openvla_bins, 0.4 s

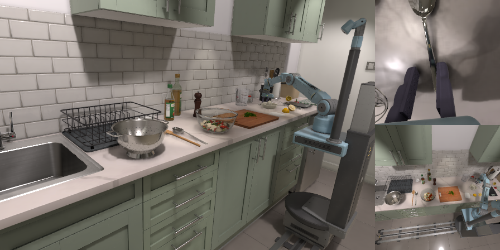R 714 -213 2295, -26 96 -2, -81 -21 55, 25. Base. Camera 1351, 5 -96 -29

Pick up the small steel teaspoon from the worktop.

128 130 128 128 128 128 1 128 128 128
